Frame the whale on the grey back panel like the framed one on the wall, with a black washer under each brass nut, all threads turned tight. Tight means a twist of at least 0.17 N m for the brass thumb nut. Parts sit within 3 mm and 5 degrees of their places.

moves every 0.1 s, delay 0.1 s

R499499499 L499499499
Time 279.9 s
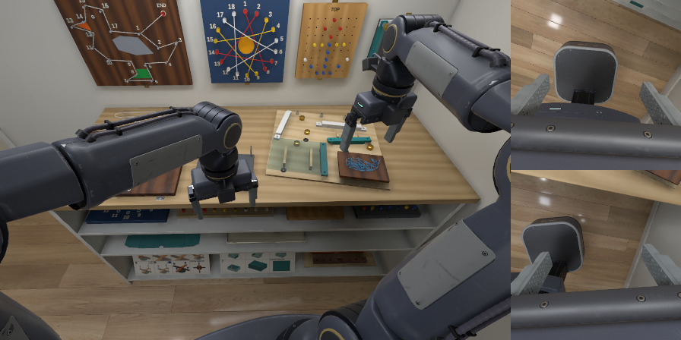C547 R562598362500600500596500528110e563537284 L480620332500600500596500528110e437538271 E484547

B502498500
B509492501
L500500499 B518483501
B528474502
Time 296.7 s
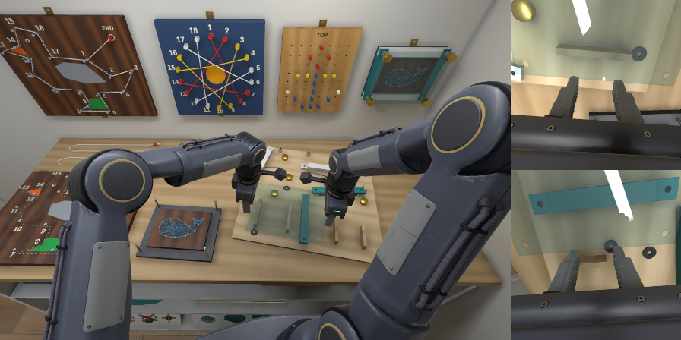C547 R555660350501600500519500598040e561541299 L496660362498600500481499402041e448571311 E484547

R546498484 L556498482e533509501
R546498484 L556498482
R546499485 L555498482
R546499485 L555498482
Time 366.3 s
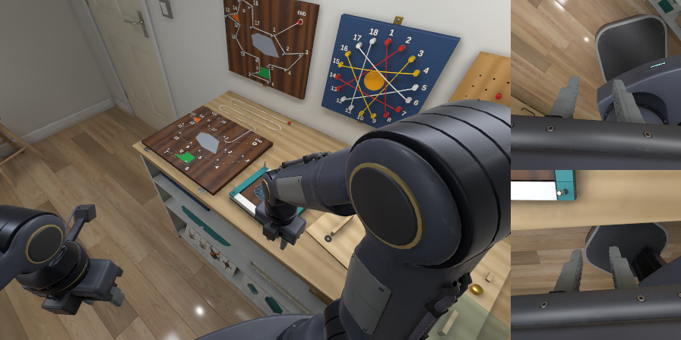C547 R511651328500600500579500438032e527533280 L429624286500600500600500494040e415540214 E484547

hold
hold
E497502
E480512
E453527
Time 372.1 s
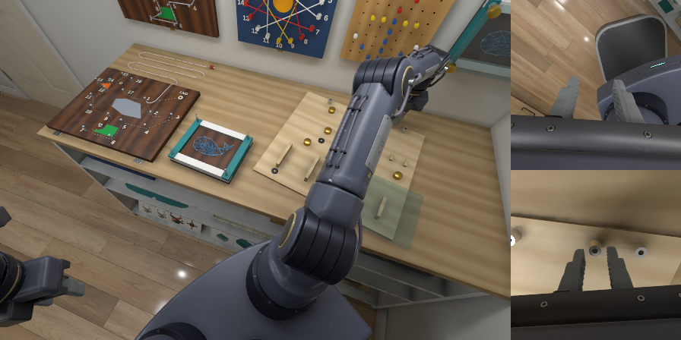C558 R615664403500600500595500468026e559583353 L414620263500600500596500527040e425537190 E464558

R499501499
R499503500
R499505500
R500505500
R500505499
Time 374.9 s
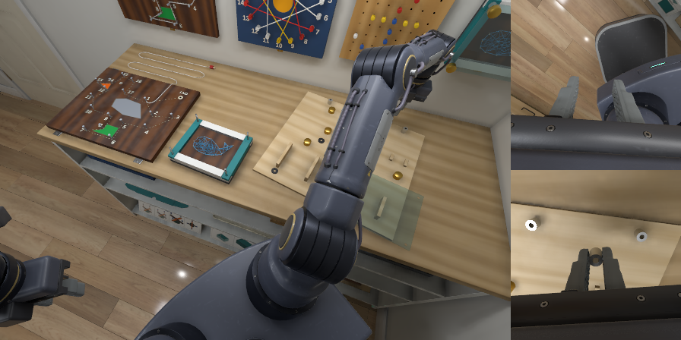C558 R608651402500600500595500468015e552572351 L414620263500600500596500527040e425537190 E464558

R445495491
R441499490
R443499489
R442499490
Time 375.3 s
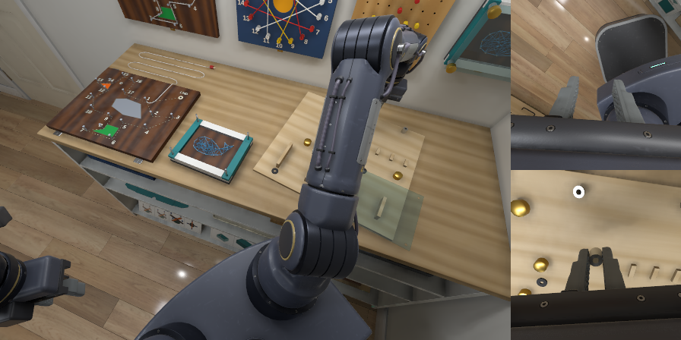C558 R585651399500600500595500468015e538558345 L414621263500600500596500527040e426537190 E464558

R443499490
R442499490e472481485
R443499490e473483485
R442499490e475485484
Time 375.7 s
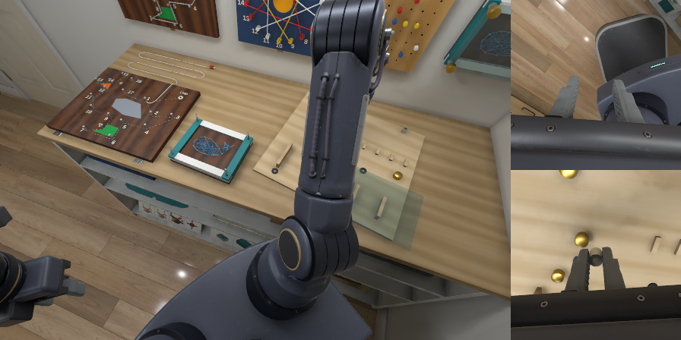C558 R561651395500600500595500468015e527550339 L415621263500600500596500527040e426537190 E464558

R443499490e477487484
R443499490e477489485
R443499490e477491486
R442499490e476493487
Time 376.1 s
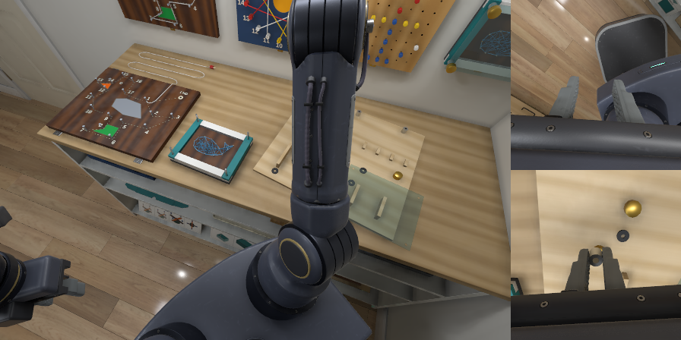C558 R538650392500600500595500468015e517545332 L415620263500600500596500527040e426537190 E464558

R443499490
R444499491
R442499490
R442500490
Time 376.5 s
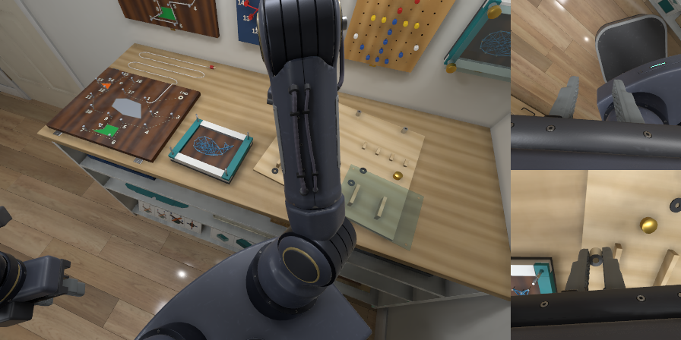C558 R514650388500600500595499468015e507543327 L415620263500600500596500527040e426537190 E464558

R447500491
R451501492
R462503493
R476507495
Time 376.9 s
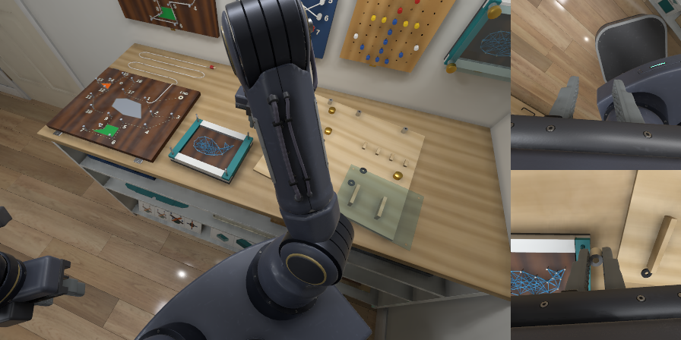C558 R494651385501600500595499468015e498544324 L415621263500600500596500527040e426537190 E464558

R490507497
R497504499
hold
hold
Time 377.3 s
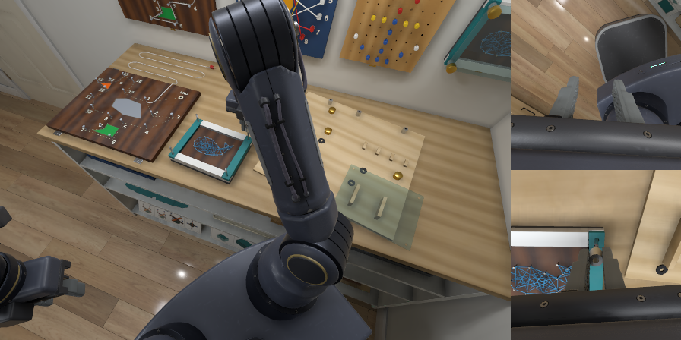C558 R491653385500600500595500468015e496545324 L415621263500600500596500527040e426537190 E464558

hold
hold
hold
R502500499
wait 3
R501500500
R501503499
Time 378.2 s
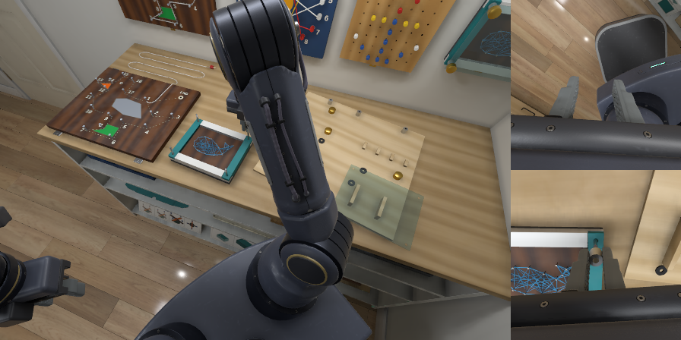C558 R491654385500600500595500468015e496545325 L415621263500600500596500527040e426537190 E464558

R501505499
R501506499
R501505499
R501505499
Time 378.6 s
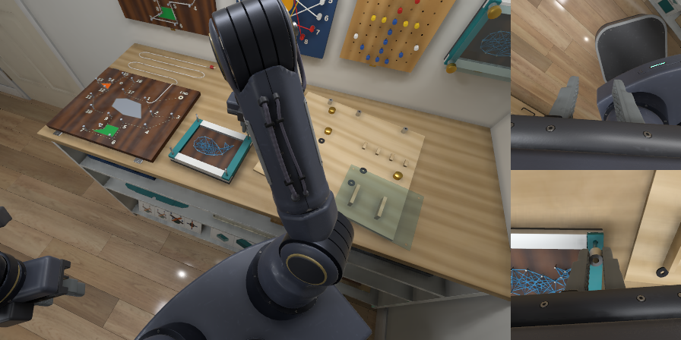C558 R491656385500600500595500468015e496546326 L415621263500600500596500527040e426537190 E464558

R501505499e495503502
R501506499
R500506499
R500506499
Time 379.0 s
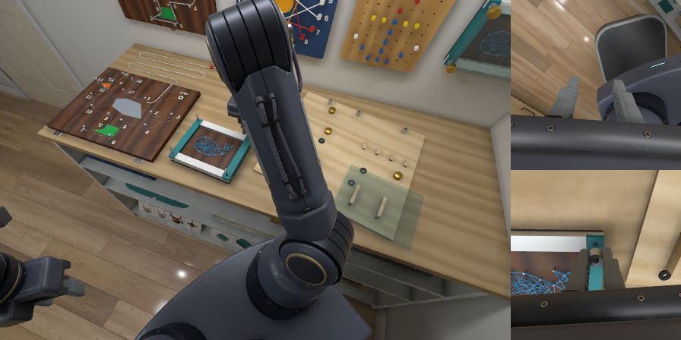C558 R491658384500600500595500468014e494547327 L415621263500600500596500527040e426537190 E464558

R501505499
R500499499
hold
hold
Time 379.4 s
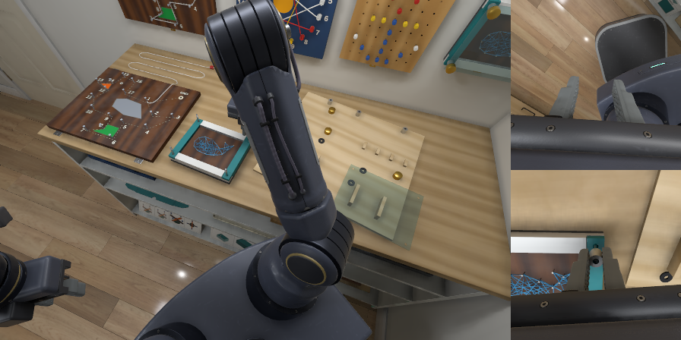C558 R491659384500600500595500468014e494547327 L415621263500600500596500527040e426537190 E464558

hold
R501499500
hold
hold
hold
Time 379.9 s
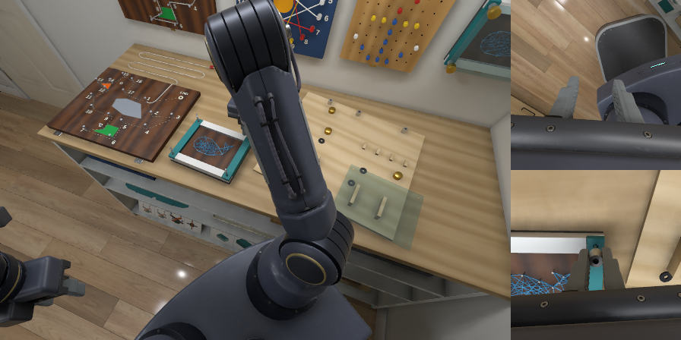C558 R491659385500600500595500468014e494547327 L415621263500600500596500527040e426537190 E464558

R500499500
hold
R500500499
R500500498
R501500498
hold
R502500500
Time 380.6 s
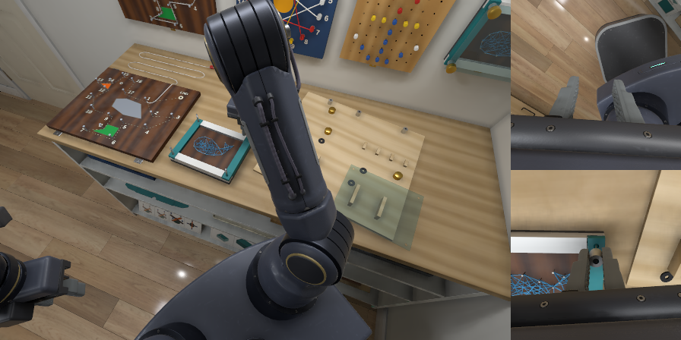C558 R491659384500600500595500468014e494547327 L415621263500600500596500527040e426537190 E464558

hold
hold
R500500499
hold
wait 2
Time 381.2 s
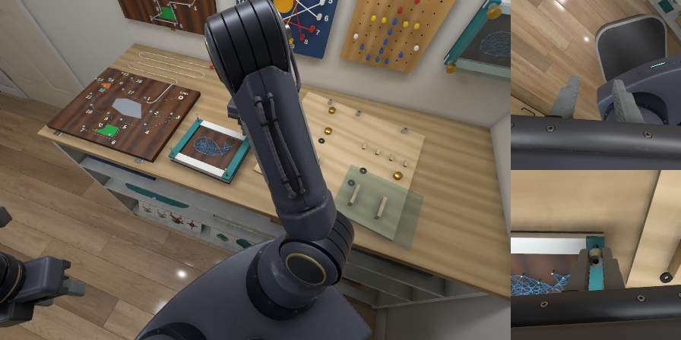C558 R491659384500600500595500468014e494547327 L415621263500600500596500527040e426537190 E464558

R500500499
R501503499
R501505499
R501506499
R500505499
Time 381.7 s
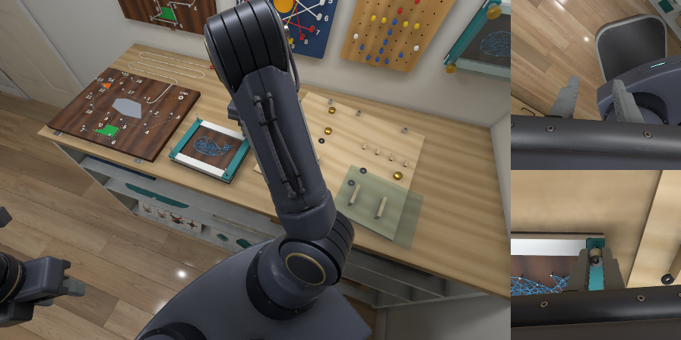C558 R491661384500600500595500468014e494548328 L415621263500600500596500527040e426537190 E464558

R500505499
R500506499
R501506500
R501504500
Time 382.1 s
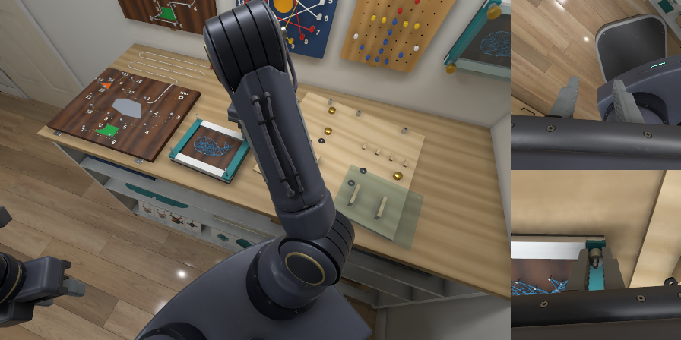C558 R491664384500600500595500468014e493550329 L415621263500600500596500527040e426537190 E464558

hold
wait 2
R501499499500500501512
hold
hold
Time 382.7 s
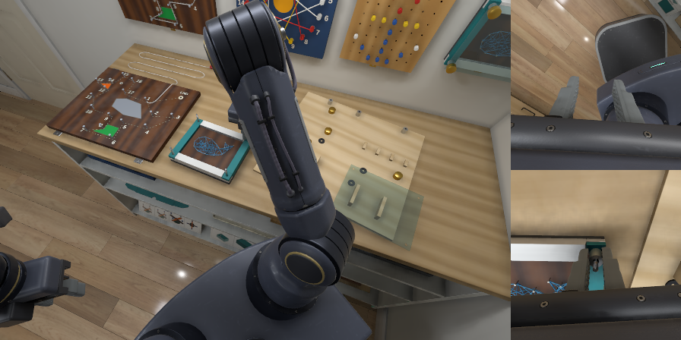C558 R491664385499600500595501468014e494550330 L415621263500600500596500527040e426537190 E464558

hold
hold
R500500499
R500496499
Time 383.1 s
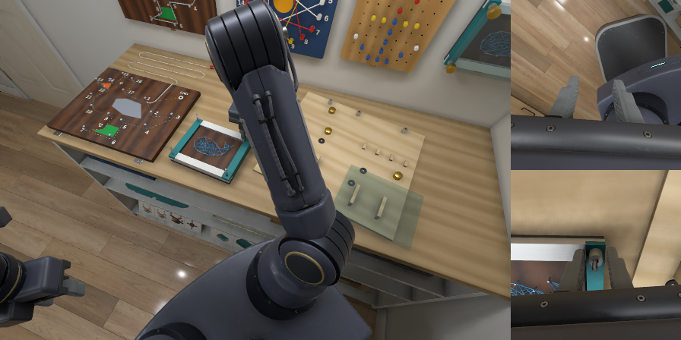C558 R491664384499600500595501468026e494550330 L415621263500600500596500527040e426537190 E464558

R500490499
R502479500
R506468500
R519468501
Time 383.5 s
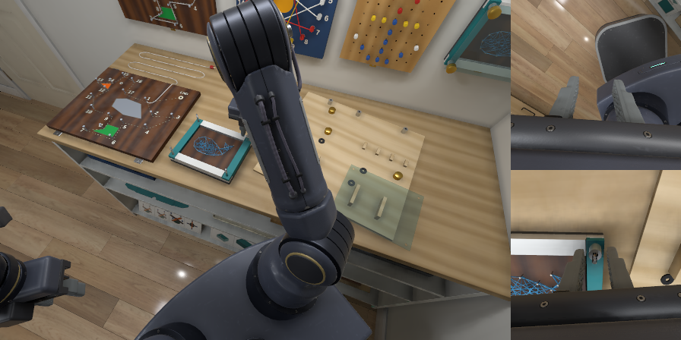C558 R492657384499600500595501468026e496546326 L415621263500600500596500527040e426537190 E464558

R539480503
R554494505
R558499505
R559499505
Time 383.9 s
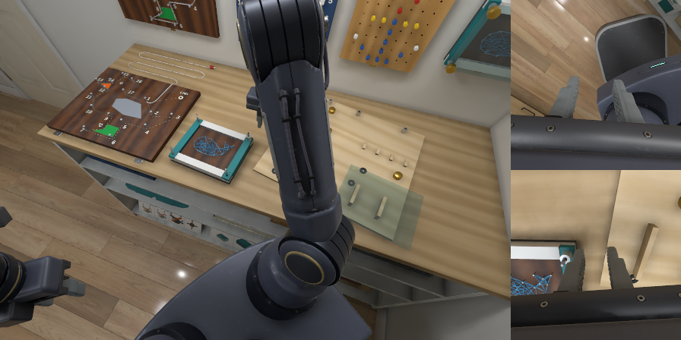C558 R511652386499600500595501468026e507543327 L415621263500600500596500527040e426537190 E464558

R558499505e522501509
R558500505
R559500505
R558499504
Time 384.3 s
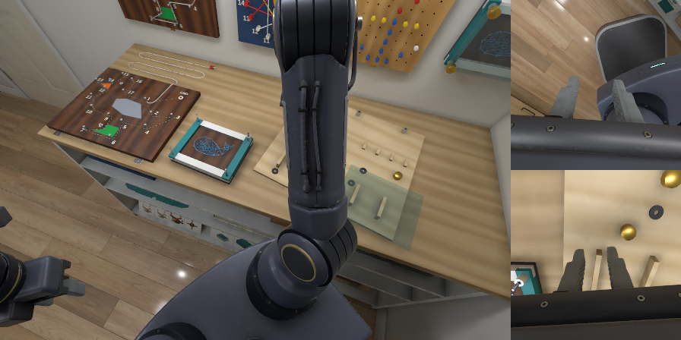C558 R535652389499600499595501468026e517544331 L415621263500600500596500527040e426537190 E464558

R558499505501500499500
R558499505
R559499505
R558499504
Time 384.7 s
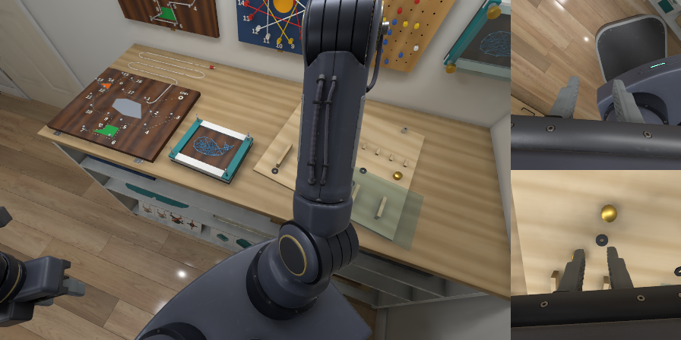C558 R559652391499600500595501468026e527547336 L415621263500600500596500527040e426537190 E464558

R557500504
R558499504
R558499505
R557499505
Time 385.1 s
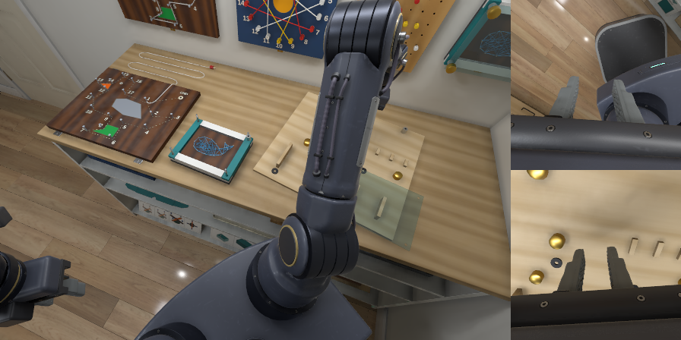C558 R583652393499600500595501468026e538555342 L414621263500600500596500527040e426537190 E464558

R557500504
R557499504e529529514
R559499504
R558500505
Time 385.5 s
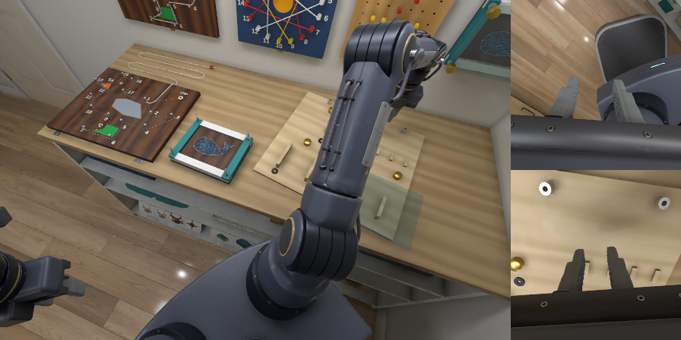C558 R607652395499600500595500468026e551567348 L414621263500600500596500527040e426537190 E464558

R557501505
R548510504
R533525502
R517530501
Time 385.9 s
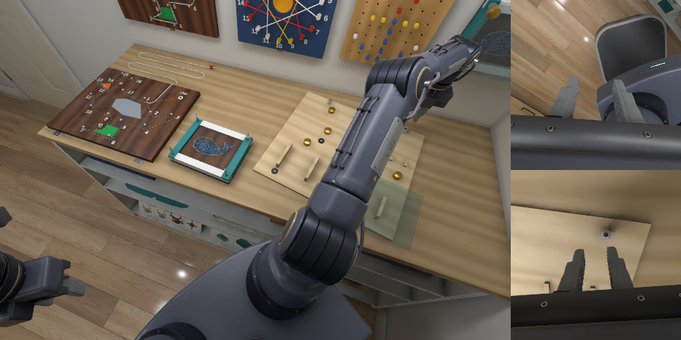C558 R626657397499600500595501468026e566584349 L414620263500600500596500527040e425537190 E464558

R507525500
R501513500
hold
hold
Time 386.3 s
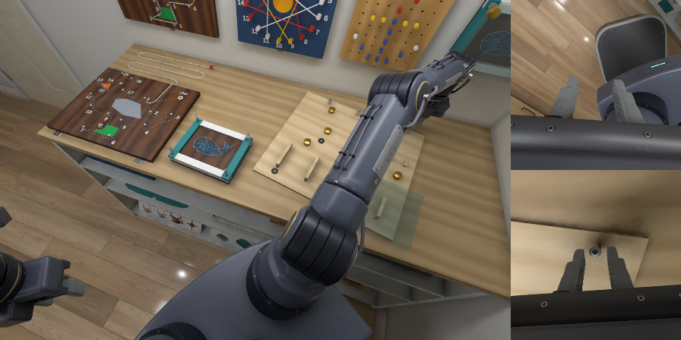C558 R628664397500600500595500468026e568588350 L414621263500600500596500527040e425537190 E464558

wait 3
R499499499
R498498499
hold
hold
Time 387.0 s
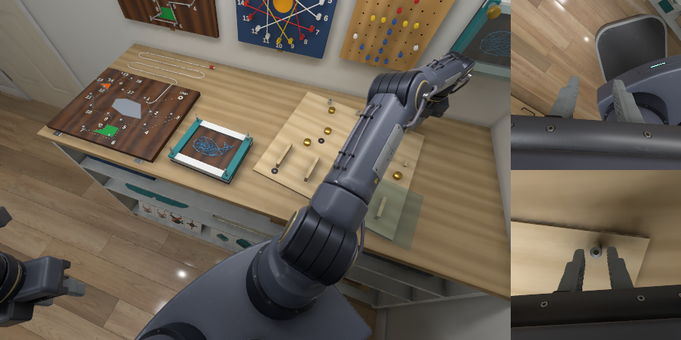C558 R628664397500600500595500468026e568588350 L414621263500600500596500527040e425537190 E464558

R500499499
hold
R500500499
R500503498
R500505498
R499505498
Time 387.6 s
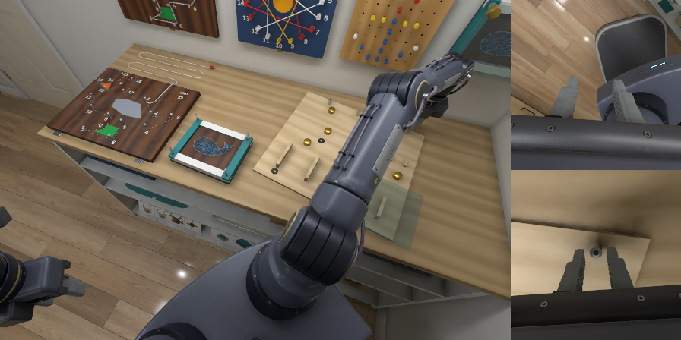C558 R628665397500600500595500468026e568588350 L414621263500600500596500527040e425537190 E464558

R499505499
R499505499
R500505499
R500505499
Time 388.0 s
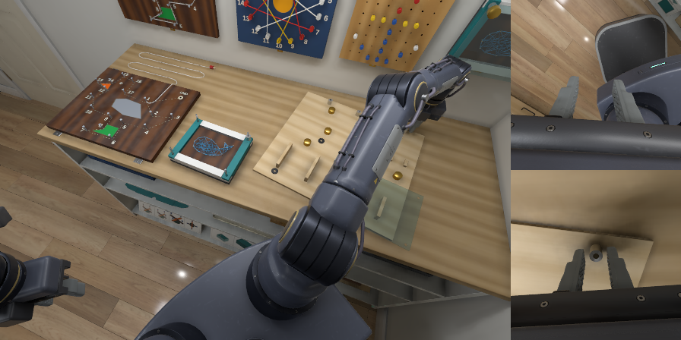C558 R628668397500600500595500468026e568589350 L414621263500600500596500527040e425537190 E464558

R500505499
R500504499
hold
hold
